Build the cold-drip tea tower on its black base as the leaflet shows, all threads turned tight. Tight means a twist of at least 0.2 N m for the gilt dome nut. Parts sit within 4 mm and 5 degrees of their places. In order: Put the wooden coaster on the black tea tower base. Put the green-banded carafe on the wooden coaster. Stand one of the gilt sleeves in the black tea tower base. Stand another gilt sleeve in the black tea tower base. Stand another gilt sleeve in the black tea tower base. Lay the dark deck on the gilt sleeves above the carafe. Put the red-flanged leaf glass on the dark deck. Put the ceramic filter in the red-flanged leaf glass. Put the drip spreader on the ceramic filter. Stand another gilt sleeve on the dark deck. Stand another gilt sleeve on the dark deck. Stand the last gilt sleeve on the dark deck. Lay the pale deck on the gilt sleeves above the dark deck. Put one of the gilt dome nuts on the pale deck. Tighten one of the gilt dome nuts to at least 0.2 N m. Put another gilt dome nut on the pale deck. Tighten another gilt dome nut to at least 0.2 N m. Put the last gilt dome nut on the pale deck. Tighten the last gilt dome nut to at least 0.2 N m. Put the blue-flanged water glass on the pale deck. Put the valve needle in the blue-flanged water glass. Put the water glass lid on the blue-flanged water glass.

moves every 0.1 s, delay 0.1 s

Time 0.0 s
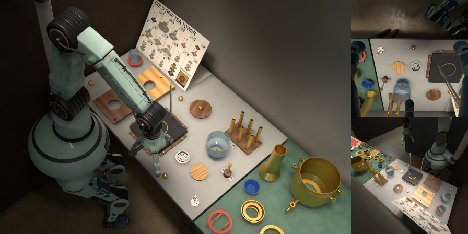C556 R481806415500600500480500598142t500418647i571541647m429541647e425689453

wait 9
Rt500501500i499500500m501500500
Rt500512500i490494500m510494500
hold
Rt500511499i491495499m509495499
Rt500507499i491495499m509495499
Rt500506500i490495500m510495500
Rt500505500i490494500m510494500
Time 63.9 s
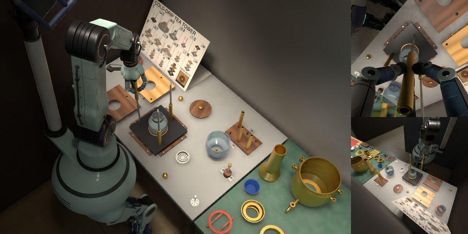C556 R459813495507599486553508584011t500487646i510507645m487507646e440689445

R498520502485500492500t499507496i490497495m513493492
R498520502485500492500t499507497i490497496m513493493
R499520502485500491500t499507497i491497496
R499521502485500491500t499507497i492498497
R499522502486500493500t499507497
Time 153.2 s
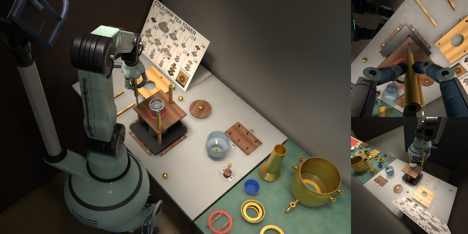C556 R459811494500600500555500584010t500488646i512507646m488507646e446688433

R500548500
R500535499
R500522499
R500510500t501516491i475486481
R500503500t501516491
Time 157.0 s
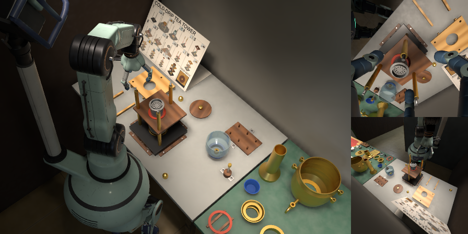C556 R460796502500600500552500585100t500441646i550529647m450529647e445688433

R506533550500494500500
R506541548500494500500
R507544544501495500500
R507546544501495500500
R508545544501495500500
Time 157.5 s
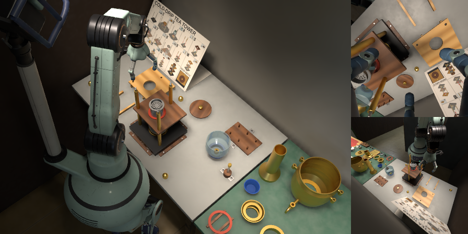C556 R463815528500600499543501590105t500439647i552530646m447531647e452700465

R508545544502495500500
R508545543502495500500
R509546543501495499500
R509546543501495499500
R508545543502495500500
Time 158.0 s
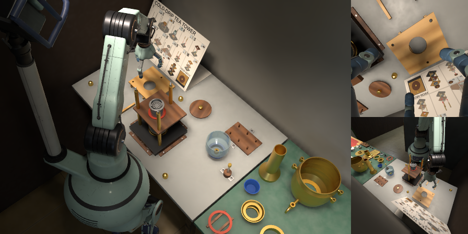C556 R468839552500600498534502594105t500439647i552530646m447531647e456723490

R508545543502496500500
R508543541501496500500
R507536533501496500500
R505527524
R503514512502499499500
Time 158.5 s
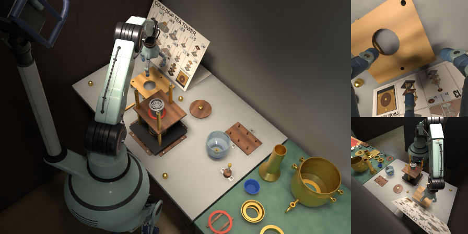C556 R472861572499600498527502596105t500439647i552530646m447531647e459750504

hold
hold
hold
R499516498500499500500t500509500i495497500m504497500
R498531496500497500500
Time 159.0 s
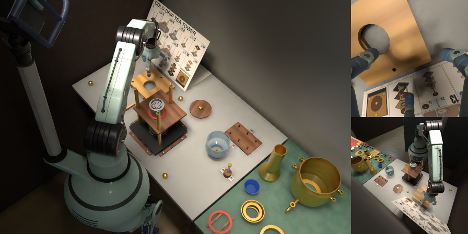C556 R472864574500600500526500597105t500439647i552530646m447531647e459752505

R498535497t500507500
R499530499t500501500i495497500m504498500
R500519499t500499500i495497500m504498500
Rm504498500
Rt500501500i495498500m504498500
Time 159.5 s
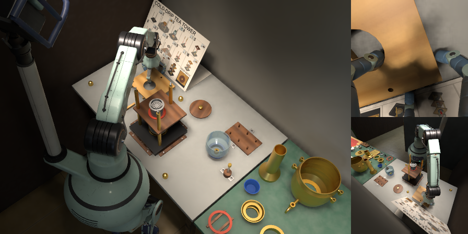C556 R472878573500600500523500597090t500446647i545526646m453527647e459760507

Rt500503500i500500501m504498500
Rt500504500i501500500m504498500
Rt500505500m504498500
Rt500505500m501500500
Rt500510499i486492498m513492498
Rt500521496i472484493m527484493
Rt500530492i461478486m538477485
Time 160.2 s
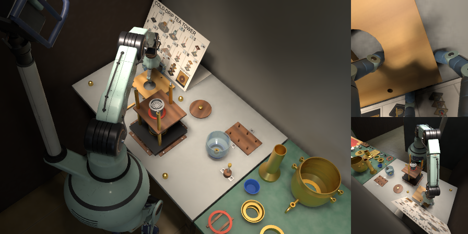C556 R472878573500600500523500597082t500451647i543525646m459525646e459760507

Ri464479487m535478486
Ri466479488
Rt500530492i468478488m532476487
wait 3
R499484499
R497466498500499500500i469477488m531475487
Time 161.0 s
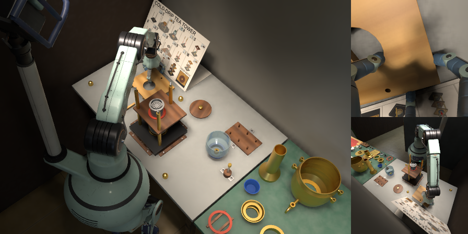C556 R472878573500600500523500597078t500451646i540525646m461525646e459758507

R493450495500497500500
R489442491499496500500
R487436489499495500500
R486437488499495501500
R486435488499495501500i470477489m531475487
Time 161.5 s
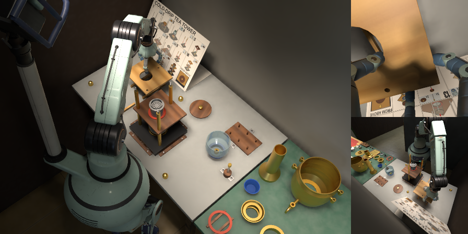C556 R468852570500600501518499598078t500451646i539524646m461524646e456738500

R486437488499495500500
R486436487499494500500
R487437485499495500500
R490440478498496500500i472477489
R493443469498496500500
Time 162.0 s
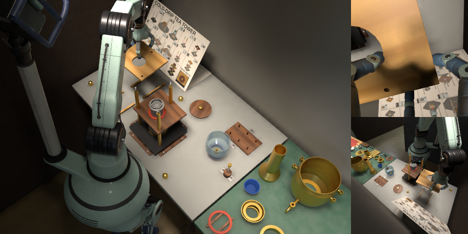C556 R460814561500600501508499600078t500450646i539524646m460523646e450712481

R497451458
R502460449
R506470443
R509479440499502500500i473477489m531475487
R512490438499504500500
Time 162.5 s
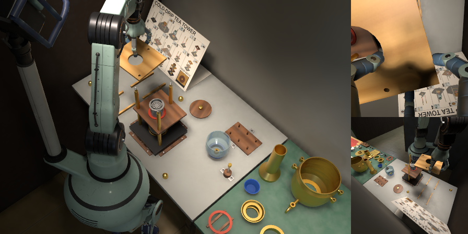C556 R460794539500600501505499600078t500450646i539523646m460523646e449697459

R514499437498505501500
R516507436498507500500
R516513438498508500500i473477490m530475487
R516515439498507500500
R516514441498507500500
